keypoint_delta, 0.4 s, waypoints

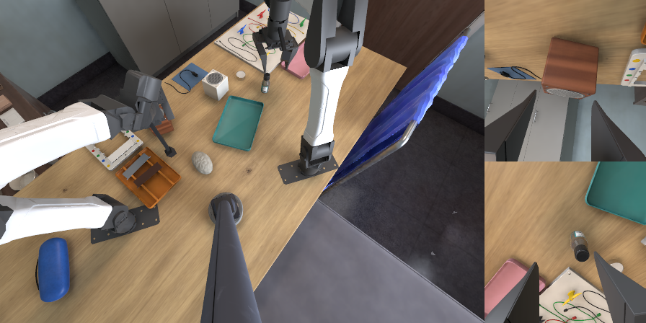R 116 504 562, 0 100 -2, -97 0 -24, 75. L -279 533 375, -29 65 70, -93 0 -38, 75. Camera 1471, 0 92 39, 100 0 0

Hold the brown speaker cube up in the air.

L490536524500503497500502498
